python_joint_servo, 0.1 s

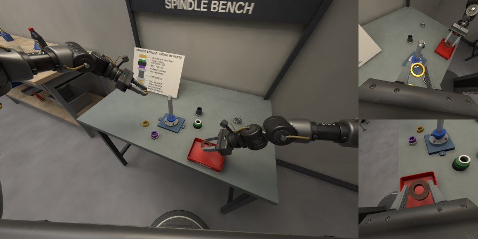R joints 81 49 -109 124 -22 -14 -103, 459 -116 91, 24 69 -68, 94 -33 0, 50. L joints 107 39 -120 76 -25 47 -110, 651 200 254, 7 -76 -64, -100 -8 0, 35. Torso joints 750. Camera 129 3 625, 67 3 -74, 4 -100 0
right.servo_j([1.416, 0.858, -1.907, 2.156, -0.387, -0.242, -1.803])
right.gripper.move(0.050)
left.servo_j([1.862, 0.673, -2.103, 1.331, -0.434, 0.828, -1.926])
left.gripper.move(0.035)
torso.move(0.750)

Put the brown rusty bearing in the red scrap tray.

right.servo_j([1.382, 0.888, -1.914, 2.171, -0.361, -0.258, -1.839])
right.gripper.move(0.040)
left.gripper.move(0.024)
